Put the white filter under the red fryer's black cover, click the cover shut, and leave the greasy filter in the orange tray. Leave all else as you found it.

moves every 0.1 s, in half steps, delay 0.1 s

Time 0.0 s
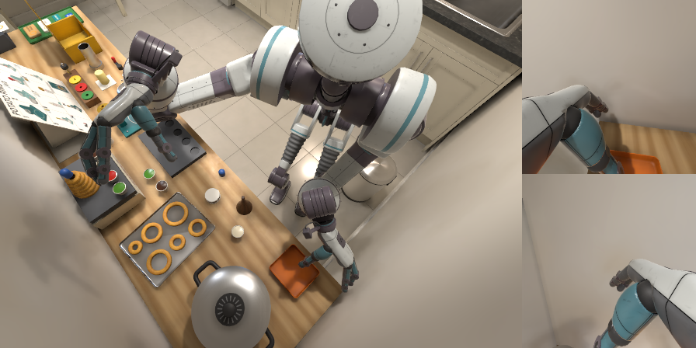C565 R437617309527559424429459443119t521486652i530630654m506630655e402693414 L554706260475582449410501544119t521513652i530370654m506370654e576758355

hold
Re496490516
Re491474542
Re487464558
Re489458562
Re491458562
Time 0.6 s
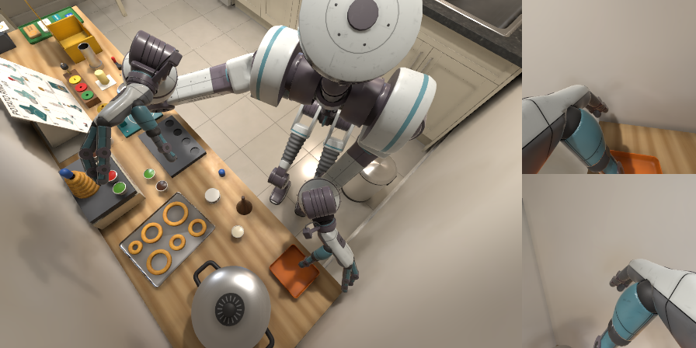C565 R437617309527559424429459443119t521486652i530630654m506630655e400689421 L554706260475582449410500544119t521513652i530370654m506370654e576758355

Re493456560
Re495456556
Re497454552
Re497456554
Re499454550
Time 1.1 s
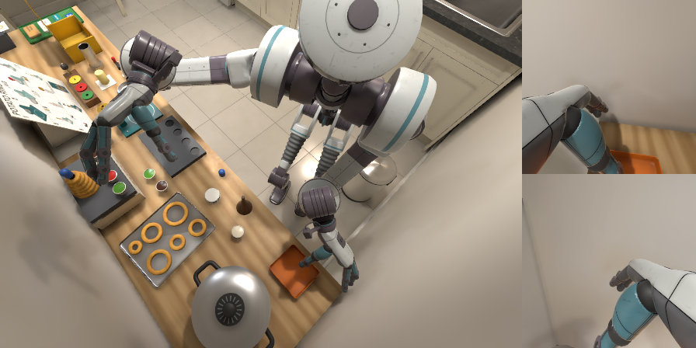C565 R437617308527560424429459442119t521486652i530630654m506630655e398676436 L554706260475582449410500544119t521513652i530370654m506370654e576757355

R500496506502500500500e499454542
R500490514506502504500
R499482526514506506500
R499474540522508508500
R499466550526508513500
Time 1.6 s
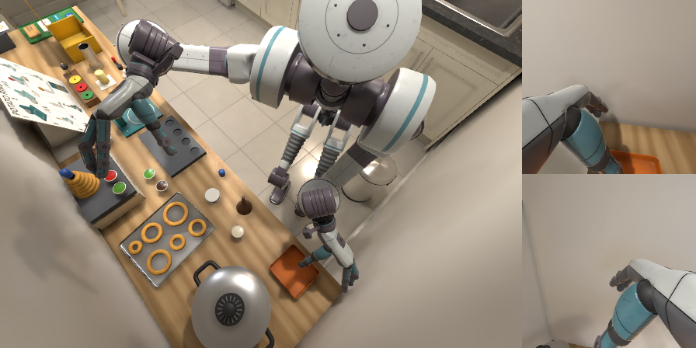C565 R437615312523566428429461442119t521486652i530630654m506630655e397662447 L554706260475582449410501544119t521513652i530370654m506370654e576758355

R499462556530510515500
R499462560532510515500
R499462560534510515500
R499462558534510515500
R499462558534510515500
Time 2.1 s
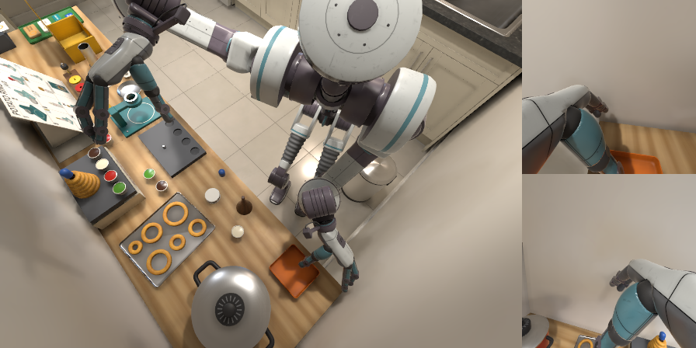C565 R435606328507585448428468438119t521486652i530630654m506630655e403627464 L554706260475582448410501544119t521513652i530370654m506370654e576758355

R501464558532510515500
R499464556532510515500
R497464556534510515500
R497466556534512515500
R499468554532512515500e566414523
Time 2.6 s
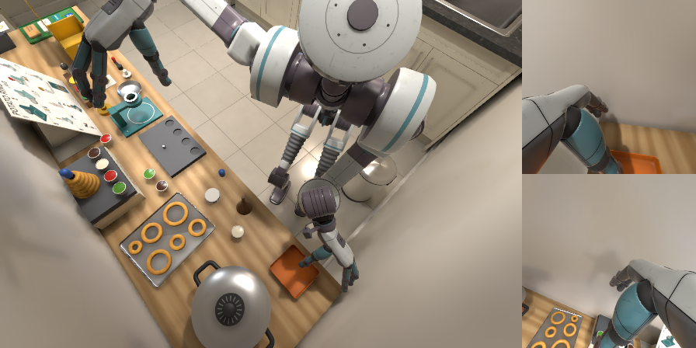C565 R434597345491596475426477437119t521486652i530630654m506630654e418597475 L554706260475582448410501544119t521513652i530370654m506370654e576758355

R499470550530510515500e566422521
R499474542526508513500
R499482530520506508500
R498490518512504504500
hold
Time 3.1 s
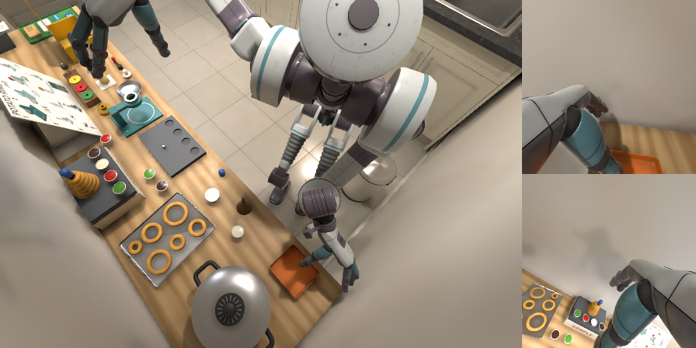C565 R434591357480598498423483438119t521486652i530630654m506630654e432580480 L554706260475582449410501544119t521513652i530370654m506370654e576758355

hold
hold
hold
B499499502
B494495507
B488489516
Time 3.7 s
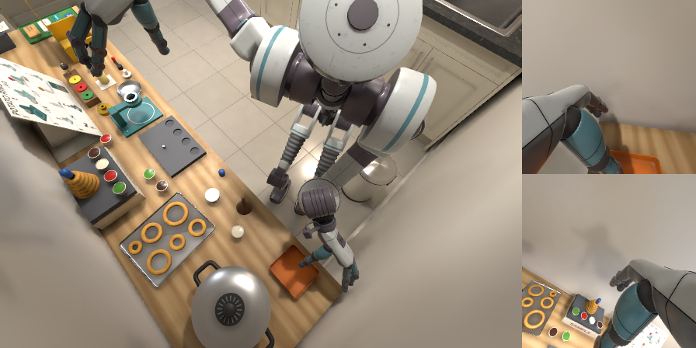C565 R433591357479598499423483438119t521486652i530630654m506630654e433579480 L554706260475582449410501544119t521513652i530370654m506370654e576758355

B482483525
B477477532
B472472538
B468468544
B465465549
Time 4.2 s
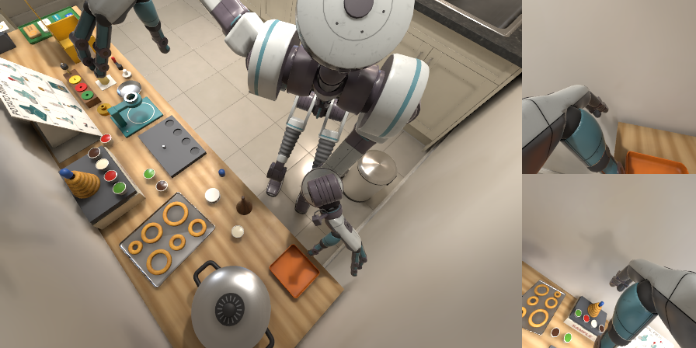C565 R434591358479598497430483431119t521486652i530630654m506630654e422579480 L564706273480582447406500535119t521513652i530370654m506370654e577758369

B463463552
B461462554
B461461554
B462462553
B465464550
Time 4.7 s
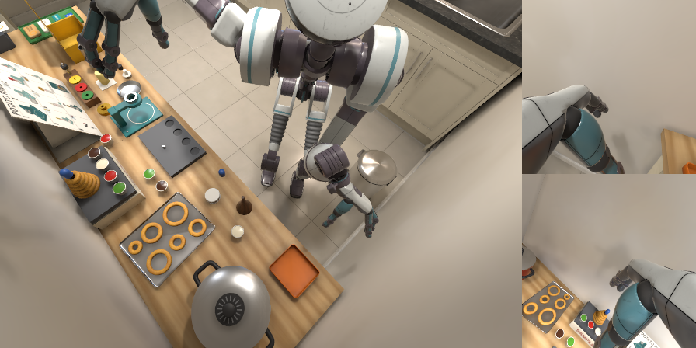C565 R436591360480598493444483419119t521486652i530630654m506630654e401579477 L579706301491582444401500517119t521513652i530370654m506370654e574758398

B467467546
B471470541
B475475535
B480481528
B485487520
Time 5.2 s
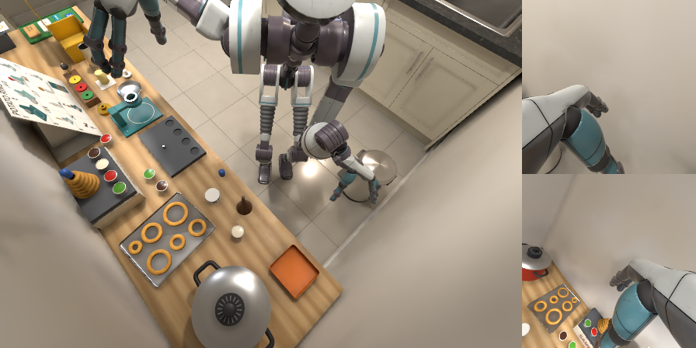C565 R436591361482598490458483411119t521486652i530630654m506630654e383579471 L588706326500582443400501500119t521513652i530370654m506370654e567758421

B491492512
hold
hold
hold
hold
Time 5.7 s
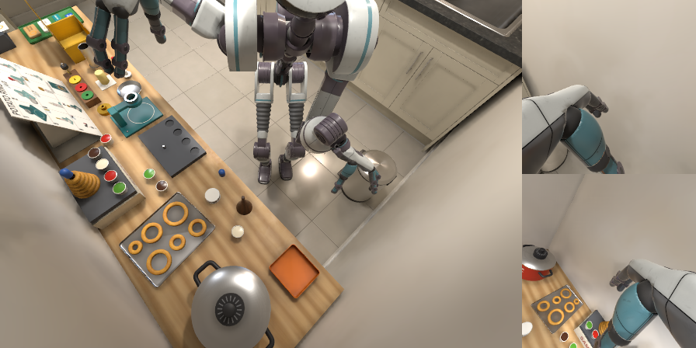C565 R437591361482598489462483409119t521486652i530630654m506630654e379579469 L589706333503582443400501496119t521513652i530370654m506370654e564758426

hold
hold
hold
hold
hold
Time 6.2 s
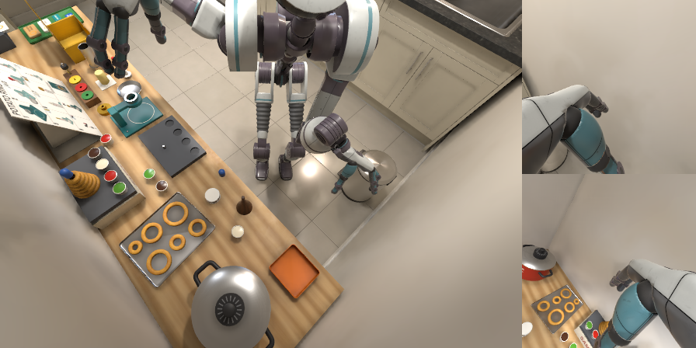C565 R437591361482598489462483409119t521486652i530630654m506630654e379579469 L589706333503582443400501496119t521513652i530370654m506370654e564758426

Li499500500m500504500
Li497500500m500529496
Li494500499m501562475
Li493500499m502563452
Lm502540449
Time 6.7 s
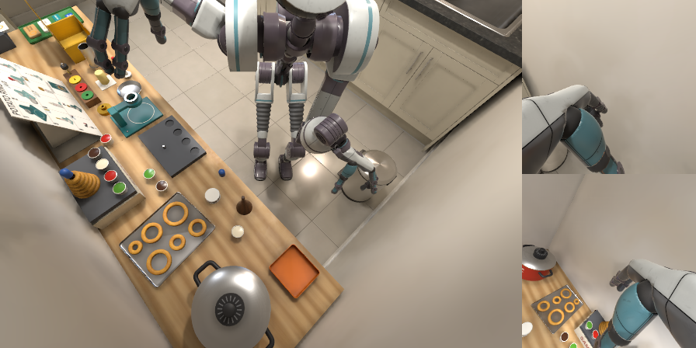C565 R437591361482598489462483409119t521486652i530630654m506630654e379579469 L589706333503582443400501496098t521514652i525371653m506419640e564758426

Lm502515469
hold
Lm500502493
hold
R500502498t500502501i500499501m500498500 Lm500500496
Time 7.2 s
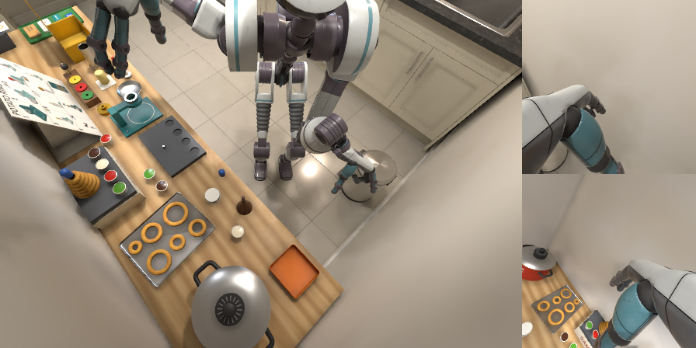C565 R437591361482598489462483409119t521486652i530630654m506630654e379579469 L589706333503582443400501496085t521514652i522371653m508445594e564758426

R504508486500502498500t500505501i500495501m500495500
R509516470498504496500t500508501i500492501m500492500
R517528446496508494500t500509501i500491500m500490500
R524538428494510490500i500495498m500489500
R528546415494512488500t500505500i500497498m500495500
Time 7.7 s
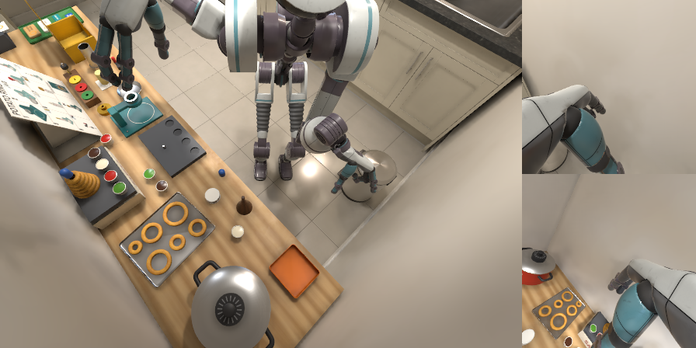C565 R440595353485598488457483411102t522496653i530617656m506620654e381576466 L589706333503582443400501496086t521514652i522371653m508445593e564758426

R528550409494512488500t500504500i500502499m500496500
R530552407492512488500t500504500i500499500
R530554409492512488500t500506501i500494501m500497500
R530552409492514486500t499500500i500499500m500499500
R530552407492514486500t500502500i500499500m500499500
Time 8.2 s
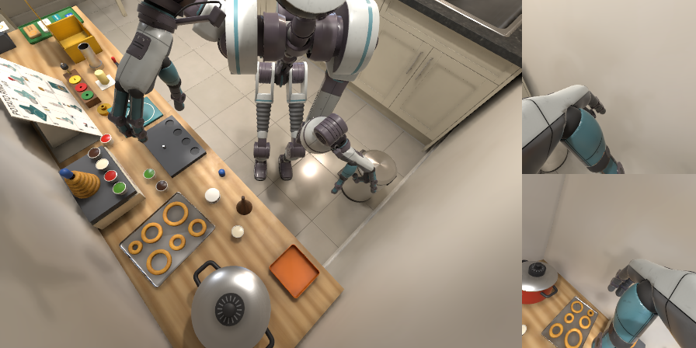C565 R449610327496599485444485419090t521503654i530613655m506614654e391561446 L589706333503582443400501496086t521514652i522371653m508445593e564758426

R530552407490512488500t500509500i500495500m500496500
R530552407490512488500t500498500i500501500m500501500
R530552407490512486500t500497500i500502500m500501500
R530552407492512486500e516508398
R528552407492514488500t500498499e512518394
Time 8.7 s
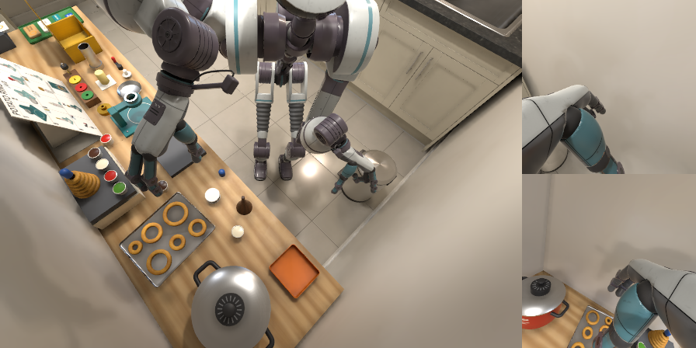C565 R457622305504598480434487426091t521503654i530614655m506614654e399554428 L590706333503582443400501496086t521514652i522371653m508445593e564758426

R526554405492514488500e512526394
R530552407492512486500e514530398
R532552409492512486500e510540398
R530552409490514488500e512548398
R528554407490514488500e506564398
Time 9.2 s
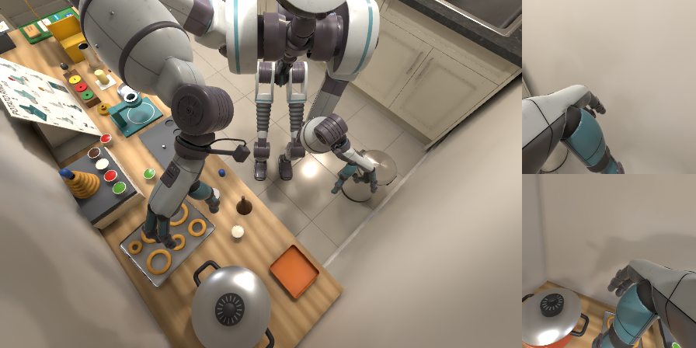C565 R465636280512596474425492435092t521502653i530614655m506614654e403561400 L590706333503582443400501496086t521514652i522371653m508445593e564757426

R530554407492514486500e504576400
R528554407492514486500e514568408
R530556409492512488500e520566412
R532556415492510488500e526560421
R528562425492510490500e520570428
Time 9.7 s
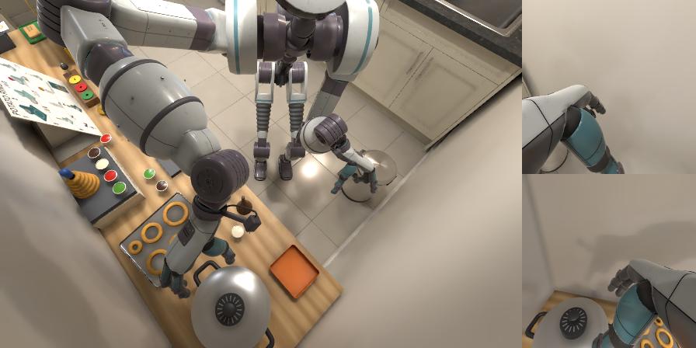C565 R474652254520592467416499446092t521502653i530614655m506614654e409581370 L589706333503582443400501496086t521514652i522371653m508445593e564757426

R523564438494508494500e521562438
R517556458e517542458
R511538476496500498500e507532474
R506520492e496524488
hold
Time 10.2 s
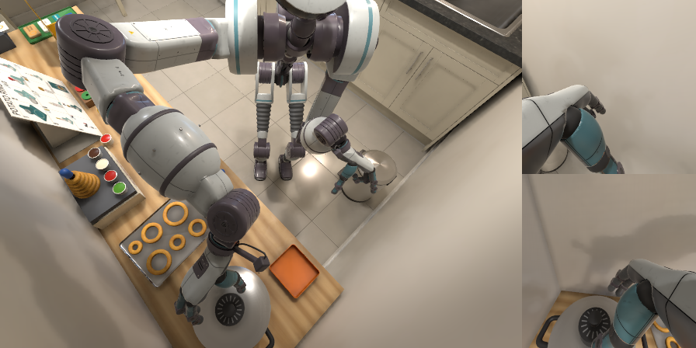C565 R478665244522591464414500449092t521501653i530614655m506614654e413591360 L590706332503582443400501496086t521514652i522371653m508445593e564758426

hold
hold
hold
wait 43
R504510496t500505500i500498499m500496500
R508522494t500506500i500497499m500495500
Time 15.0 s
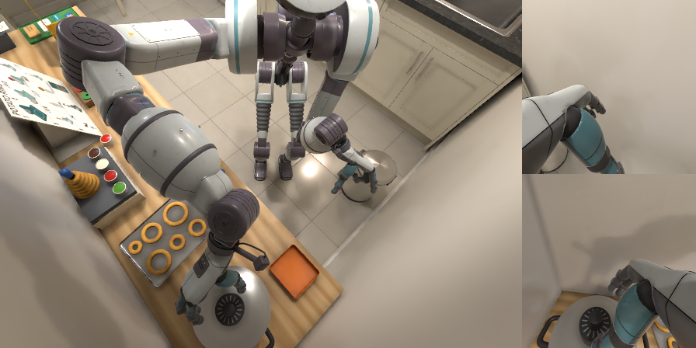C565 R478665244522591464414500449092t521501653i530614655m506614654e412593359 L589706333503582443400501496086t521514652i522371653m508445593e564757427

R514536488t500506500i500496500m500495500
R516544484t500506500i500494500m500495500e513532474
R516546484t500505500i500494500m500495500e503554472
R510544486t500505500i500495500m500495500e502544478
R506532488t500505500i500494500m500495500e508522484
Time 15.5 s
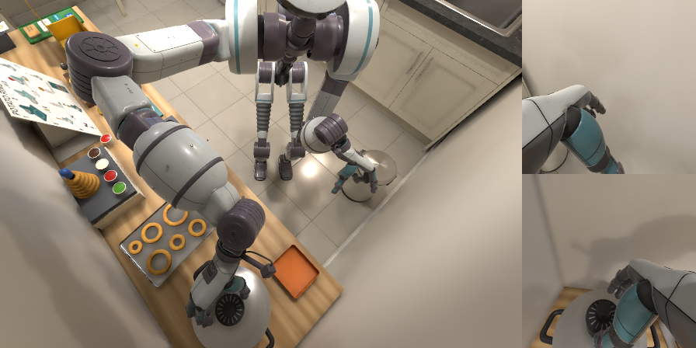C565 R482675240522591464414500449075t521511653i530606654m506605654e415601353 L590706333503582443400501496086t521514652i522371653m508445593e564758426

R506520494t500505500i500494500m500495500e506512490
R504510498t500500501i500495500m500495500
R500508498t500501500i500499500m500499500
Rt501514499i500490499m500496499
Rt502529496i500482498m500492498
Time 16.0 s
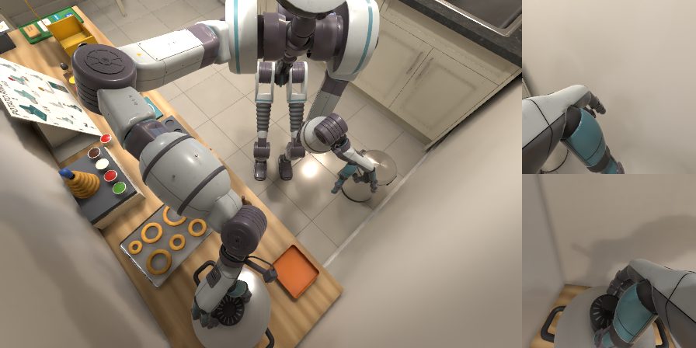C565 R483678239522591464414500449070t521511653i530602654m506601655e415603352 L589706333503582443400501496086t521514652i522371653m508445593e564758426

Rt503539493i500476497m500489498
R500502500m500489498
R500494500t503539493i499474496m500487498
R498482502
R498466502
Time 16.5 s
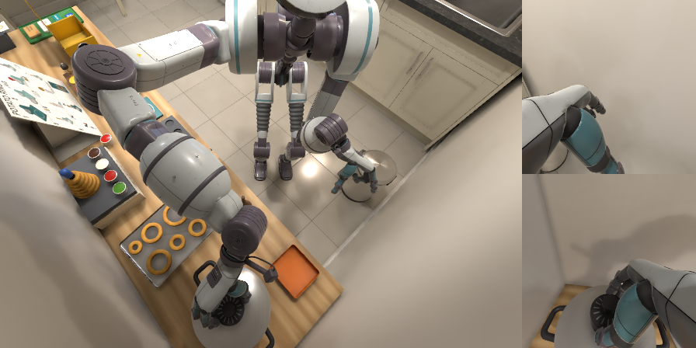C565 R483678239522591464414500449066t521514653i531601654m505600654e416603352 L590706333503582443400501496086t521514652i522371653m508445593e564758426

R500454502
R502454500
R502460498
R500478498e500496502
hold
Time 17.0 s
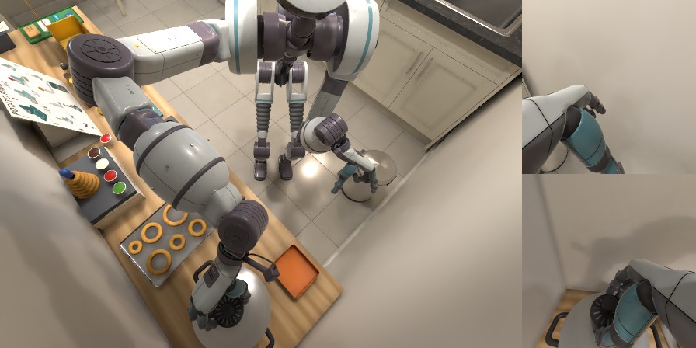C565 R483668239522590463414500449066t521514653i530601654m505600654e416598354 L589706333503582443400501496086t521514652i522371653m508445593e564758426

hold
hold
R502498500
hold
hold
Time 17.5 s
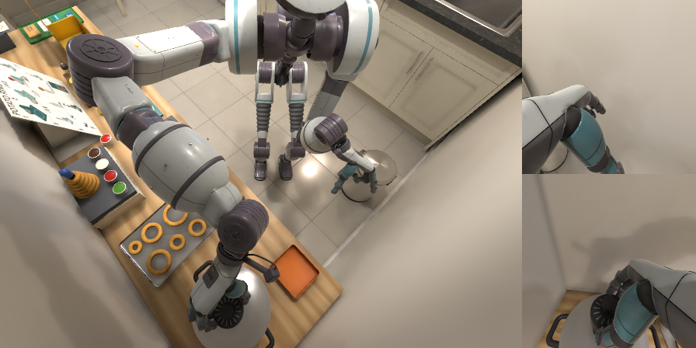C565 R483667239522591464414500449066t521514653i530601654m505600654e416598354 L589706333503582443400501496086t521514652i522371653m508445593e564758426

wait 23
Ri498474496m502487497
R496498502 L498498498t500498501i500509502
R486490510500504500500 L488494490500504500500t500495501i500513502e516498480
R474478519500508500500 L474486477502508500500t500492501i500514501e511494466
R453464531502512500500 L457476459502514498500t500489501i500511500e485484450
R437452541502516500500 L439468447502518498500t500488501i500505500
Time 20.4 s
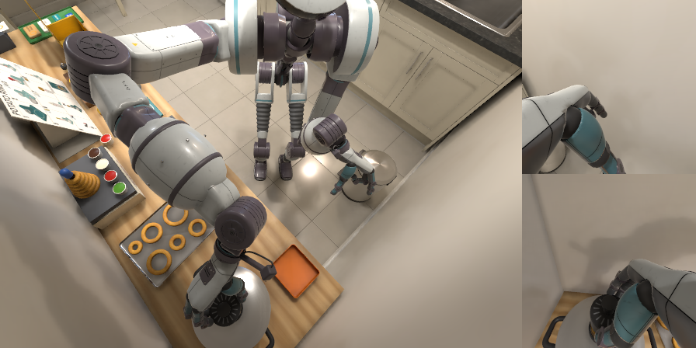C565 R479664242520591463412500452066t521514653i529601654m506600654e412596358 L586704329501583444400501500073t521508653i522385654m508445593e565756420

R425446548502518500500 L427462438504522498500i500506500
R421442552502520500500e455480551 L425460432504524500500t500495498
R421440552502520502500e455486551 L425460430502524500500t500494499
R423440552502520502500e457486553 L425460430502524498500t500501500i500503500
R421440552502520500500e461486553 L425458430502524498500t500491500i500511500m500500498
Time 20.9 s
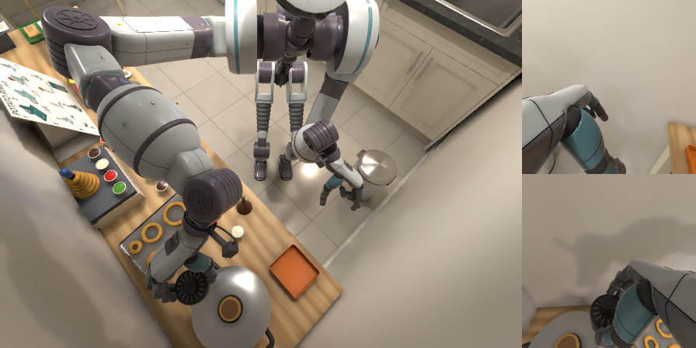C565 R461651253514591461406500466066t521514653i529601654m506600654e402592369 L569695314492584447402502518056t522495653i522393654m508445593e557749405

R421440554504520500500e463486553 L425458430502524500500t500497500i499500500m500501500
R421440554504520502500e465490551 L423460432502524500500t500496500i500501500
R421440552502520502500e467492549 L423460430502524500500i500494500m500500501e477454439
R425444548502520500500e471494545 L423460430502524500500e487452436
R433448543502518500500e475494539 L425460430502524498500e491450436
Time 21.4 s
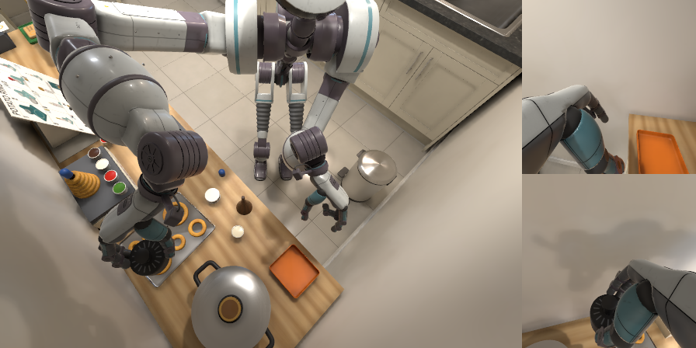C565 R438634268506591459401500485066t521514653i529601654m506600654e390589385 L546683293482587454409502541050t522491653i522395654m508446593e548735384

R449460533502514502500e483496528 L425460430502524498500e495450436
R468474521502508502500 L425460430502524500500e503446434
R484488510 L426460428502524502500e514442430
R496496502502502500500 L426460428502524502500e526438427
L426460428502524500500e540432423
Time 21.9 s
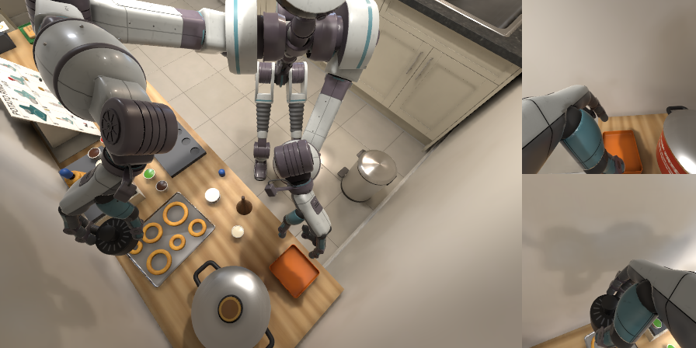C565 R428626275503591460400500493066t521514653i529601654m506600654e387589390 L528674277475589461418502557051t522491653i522393654m508446593e549723369

L426460428502524500500e548424423
L425460430502524502500e548418425
L425460430502524502500e544412429
L426464428502524502500e541406433
L426470428502524502500e537402441
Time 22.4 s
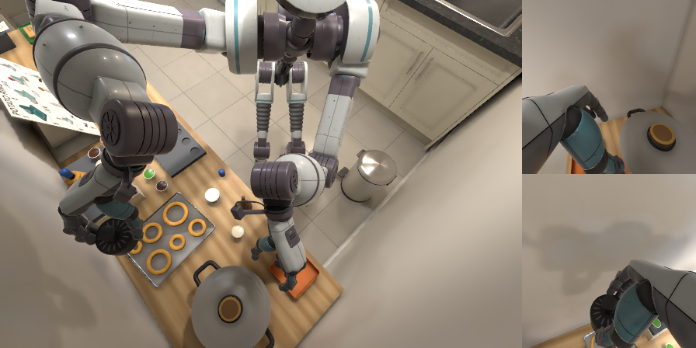C565 R428626275503592460400500494066t521514653i529601654m506600654e387589390 L507663258470590470432502573051t522491653i522393654m508446593e559701349

L431496436502520502500e535418455
L439518447502514502500e535436469
L461534465500508504500e532466481
L480532484e530488491
L496522494e522502498
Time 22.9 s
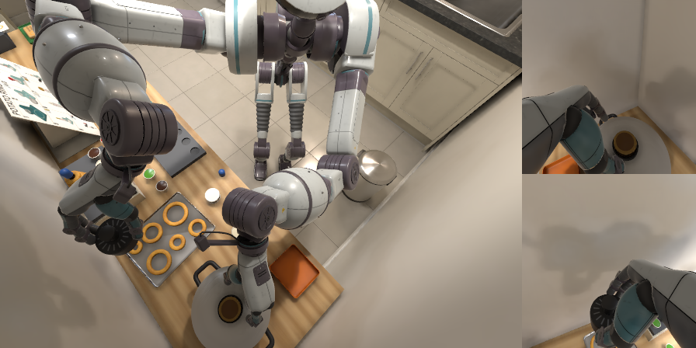C565 R428626274503592460400500494066t521514653i529601654m506600654e387589390 L490663244467591477443500582051t522491653i522393654m508446593e567681338

L500508498
hold
hold
hold
L500502500i500501500
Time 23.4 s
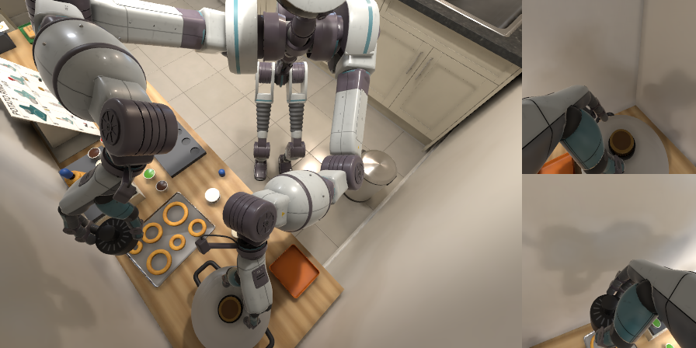C565 R428626275503592460400500494066t521514653i529601654m506600654e387589390 L490666243465591476444500583051t522491653i522393654m508446593e570681337

L496510494t500496500i500504500e508492496
L490522486t500495500i500506500e516484492
L484536480i500506500e516480490
L480542480t500496500i500505500e512484492
L484536484t500496500i500505500e510488494
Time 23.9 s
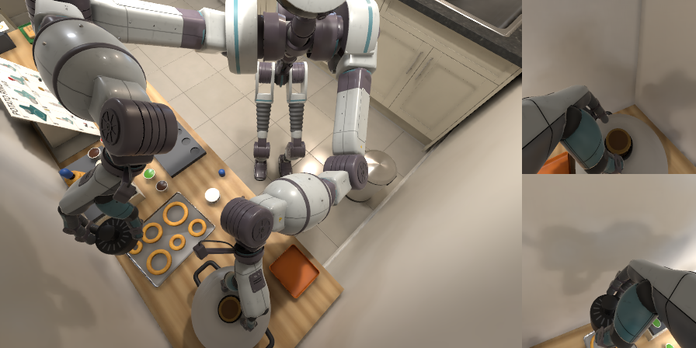C565 R428626275503592460400500494066t521514653i529601654m506600654e387589390 L488670240465591476444500583044t522487653i522399654m508446593e572678336

L490528490t500496500i500505500e508492496
L496514496t500496500i500505500
Lt500496500i500505500
Lt500496500i500504500
Lt500496500i500505500
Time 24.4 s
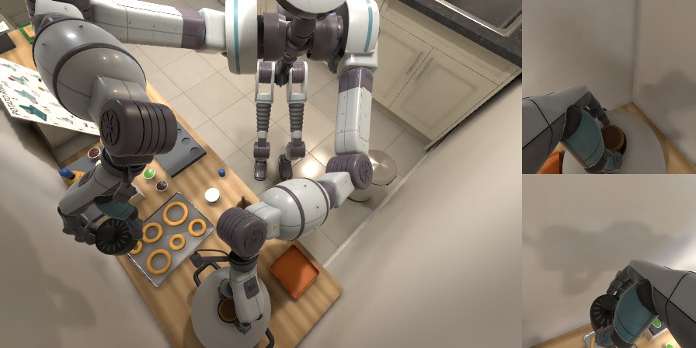C565 R428626275503592460400500494066t521514653i529601654m506600654e387589390 L485677238465591476444500583035t522481653i522406655m508446593e574676335

Lt500498500i500502500
L500498500t501493499i501507499m500500497
L500484500t501487498i502512498m500501496e508478492
L504470502t501486498i502513498m500501496e522458486
L526460513500498500500t501485498i502515498m500500496e542456485
L551462527500496500500m500500496e556480491
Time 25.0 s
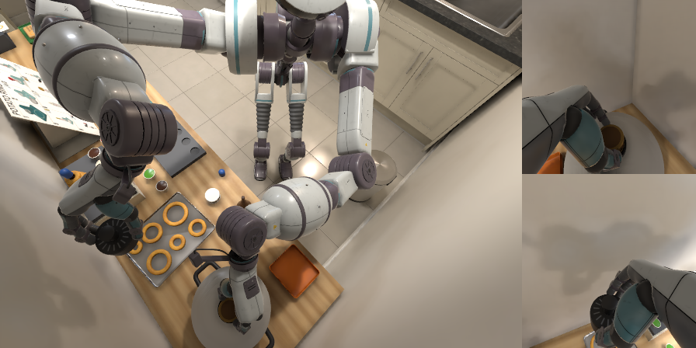C565 R428626274503592460400500494066t521514653i529601654m506600654e387589390 L485673238465591476444500583031t522478653i522408655m509446589e576672334

L575478538502494500500m500500496e570510502
L589496546502494500500m500500496e590512504
L597506548502492500500e616488505
L597508550502492500500m500500496e620478509
L597510550502492500500e604498516
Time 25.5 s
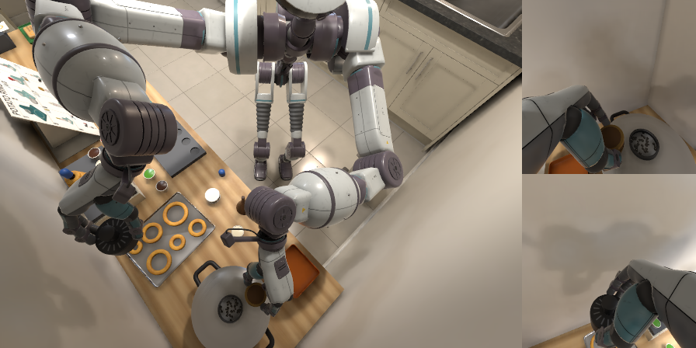C565 R428626274503592460400500494066t521514653i529601654m506600654e387589390 L504669248466590473439501579031t522479653i522409655m509446583e597670334

L591522550504494498500m500499497e588522524
L581548542504494498500e575540530
L565570533502494500500e565548533
L549592525502494500500e549556533
L536598519502494500500e537554533
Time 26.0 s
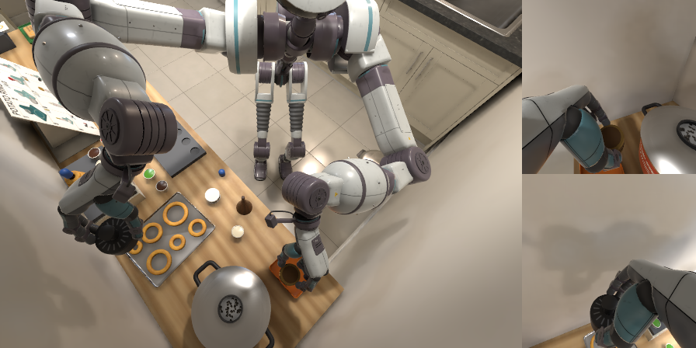C565 R428626275503592460400500494066t521514653i529601654m506600654e387589390 L526678260468590471434501575031t522479653i522409655m509445579e621677341

L526598515e527550531
L520586512502496498500e523544529
L516568510e516534520
L512544506500498500500e512522514
L506522504
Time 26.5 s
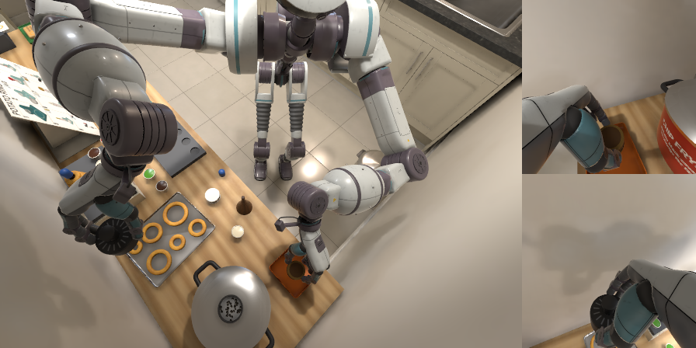C565 R428626275503592460400500494066t521514653i529601654m506600654e387589390 L533701263470591471431500573031t522479653i522409655m509445579e628689348

hold
hold
hold
L500516498
L500532498
L500546498
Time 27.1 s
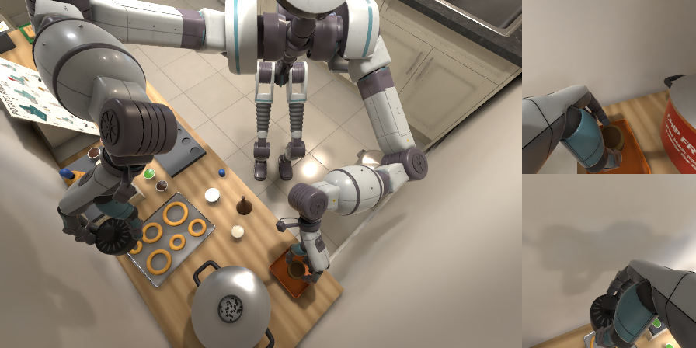C565 R428626275503592460400500494066t521514653i529601654m506600654e387589390 L534705264469591471431500573031t522479653i522409655m509445579e629691350

L500546498e502516510
L500540498
Ri500474496m500487498 L500526498
L500514500
hold
